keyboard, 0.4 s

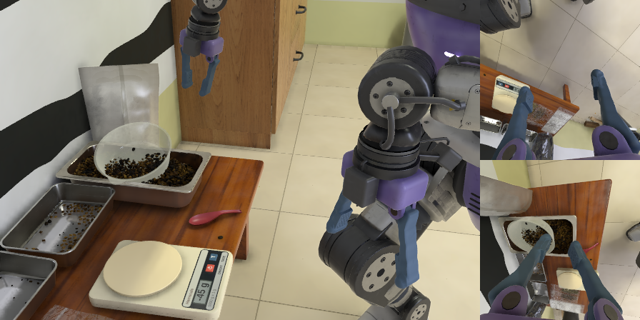R -101 380 988, -17 98 10, 84 20 -50, 32. L 157 378 433, 0 100 0, 54 0 -84, 100. Camera 636, 0 51 86, 100 1 0

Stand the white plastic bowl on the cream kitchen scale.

R> a19 f39 s22 i4 q14 j4
